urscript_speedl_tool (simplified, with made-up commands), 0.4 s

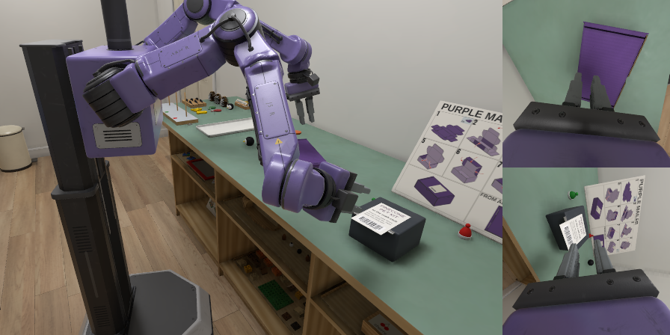R 212 315 551, 73 42 53, 34 -91 25, 30. L 181 285 1001, 23 97 -2, -96 23 -13, 20. Base. Camera 1274, 1 42 91, 100 -1 0

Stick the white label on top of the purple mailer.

right: speedl(in_tool([0.000, 0.000, 0.000, 0.00, 0.00, 0.00]), a=5)
right: rq_move(174)
left: speedl(in_tool([0.004, -0.005, 0.002, 0.03, -0.04, 0.01]), a=5)
left: rq_move(201)
set_base([0.000, 0.000, 0.000])
